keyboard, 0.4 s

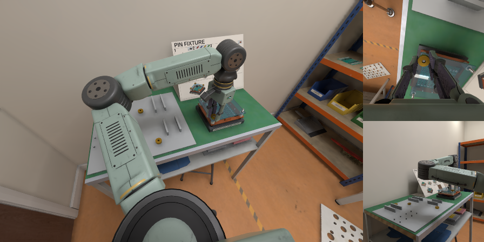R 140 409 401, 0 100 0, -54 0 84, 25. Base. Camera 503, 0 74 67, 100 0 0

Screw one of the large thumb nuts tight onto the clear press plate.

> q4 z10
